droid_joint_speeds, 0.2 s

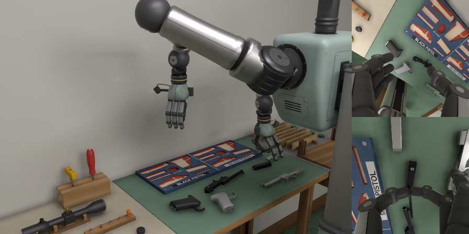R joints 82 39 -113 115 -70 -14 -19, 392 -193 75, -6 -4 -100, -100 -4 6, 0, tips 0 -11 129, 23 78 145, 0 6 131, -23 79 145. L joints 130 46 -130 123 -68 18 -76, 451 253 306, -1 0 -100, 56 -83 0, 63, tips 0 41 145, 23 -39 146, 0 -39 146, -23 -39 146. Torso joints 887. Base. Camera -533 1020 739, 75 -58 -32, -61 -79 0

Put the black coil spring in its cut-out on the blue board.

[0.00, -0.94, 0.19, -0.83, -0.19, 0.47, 0.28, 1.00, 0.000, 0.000, 0.000, 0.000, 0.000, 0.000, 0.000, 0.000, 0.000, 0.000, 0.000, 0.000, -0.72, 0.44, 0.03, 0.26, 0.06, -0.86, 0.76, 0.50, 0.000, 0.000, 0.000, 0.000, 0.000, 0.000, 0.000, 0.000, 0.000, 0.000, 0.000, 0.000, -0.001, 0.000, 0.000, 0.00]
